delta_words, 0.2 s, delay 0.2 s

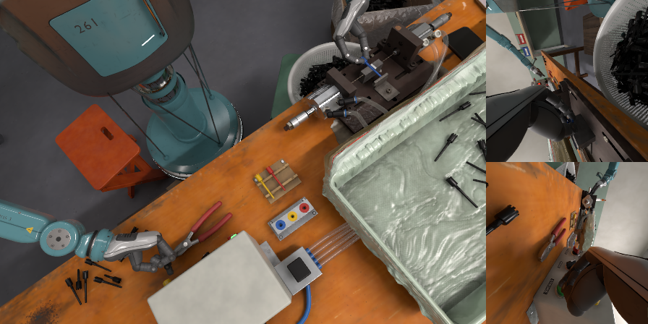R -275 662 2, 46 59 -66, 84 -4 55, 0, tips 21 44 80, 18 48 125, 6 44 74. L 208 676 529, 47 53 -70, 84 -4 54, 5, tips 15 -36 124, 22 -55 125, 5 -56 125. Camera 1448, -15 93 35, 99 16 0

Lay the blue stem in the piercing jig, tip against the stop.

R right 0t500500500i500500500m500500500 L right 1 near 2 tipaway 0 close 5t501499500i500500500
